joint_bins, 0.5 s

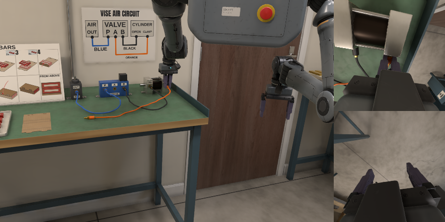R joints -30 9 -15 132 2 -101 15, 245 -186 79, 0 0 -100, 0 -100 0, 94. L joints 42 -1 7 45 46 -79 -20, 627 330 53, 5 4 -100, 50 -87 -1, 13. Torso joints 593. Base. Camera -1046 55 545, 92 15 -35, 17 -98 4

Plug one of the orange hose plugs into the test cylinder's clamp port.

129 128 128 128 128 128 128 255 138 129 135 112 117 136 135 0 128 128 128 128
